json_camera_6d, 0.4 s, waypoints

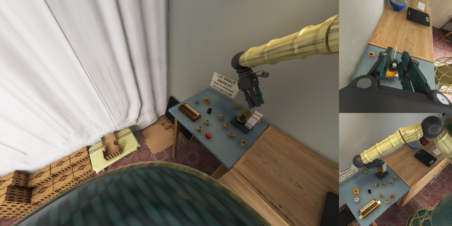R 460 -57 603, 43 89 14, -80 45 -41, 25. Camera 599, 0 -68 -74
{"arm": {"position": [0.460, -0.057, 0.603], "rotation": [0.425, -0.065, -0.903, -0.797, 0.446, -0.408], "gripper": 0.025}}

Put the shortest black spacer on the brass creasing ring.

{"arm": {"position": [0.459, -0.028, 0.636], "rotation": [0.436, -0.068, -0.897, -0.787, 0.455, -0.417], "gripper": 0.017}}
